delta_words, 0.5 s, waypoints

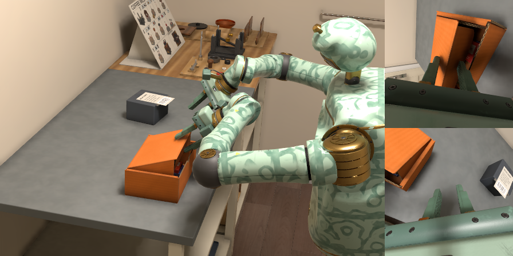R 50 778 1791, -65 75 15, -40 -50 77, 30. L 18 805 1627, -77 62 17, 60 79 -13, 36. Base. Camera 1781, 2 42 91, 100 -5 0

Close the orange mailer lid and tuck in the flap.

R right 0 L right 2 up 3 near 2 tipnear 4 tipright 18 open 8 B500500500
